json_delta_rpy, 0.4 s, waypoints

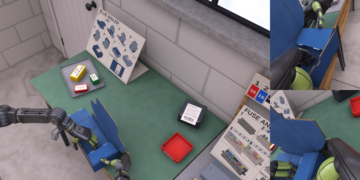R 505 -86 919, -10 91 -41, 98 1 -22, 84, tips 17 -6 124, 21 92 125, 4 94 126, -12 95 122, -27 87 110. L 439 44 868, -14 -19 -97, -67 74 -5, 75, tips 15 -2 124, 21 -92 125, 4 -92 125, -12 -93 121, -28 -92 108. Base. Camera 236 -541 2012, 43 47 -77, 74 -67 0

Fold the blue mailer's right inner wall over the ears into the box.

{"right": {"position": {"x": -2.7, "y": -4.9, "z": -4.6}, "rotation": {"roll": -2.9, "pitch": -2.8, "yaw": -8.3}, "grip": 0.71, "thumb": {"thumb_x": -2.1, "thumb_y": 11.9, "thumb_z": 1.6}, "index": {"index_x": 0.0, "index_y": -5.1, "index_z": 0.5}, "middle": {"middle_x": 0.0, "middle_y": -1.8, "middle_z": 0.4}, "ring": {"ring_x": 0.3, "ring_y": -0.5, "ring_z": 0.0}, "little": {"little_x": -0.8, "little_y": 2.4, "little_z": -1.1}}, "left": {"position": {"x": -3.6, "y": 2.3, "z": -11.3}, "rotation": {"roll": 1.1, "pitch": 2.3, "yaw": -0.1}, "thumb": {"thumb_x": -0.7, "thumb_y": 0.5, "thumb_z": 0.2}, "index": {"index_x": 0.0, "index_y": -0.1, "index_z": 0.0}, "middle": {"middle_x": -0.9, "middle_y": 1.3, "middle_z": 1.9}, "ring": {"ring_x": 0.0, "ring_y": -0.3, "ring_z": 0.1}, "little": {"little_x": 0.1, "little_y": -0.2, "little_z": -0.1}}, "base": {"forward": 0.6, "left": -0.5, "turn_left": 0.0}}
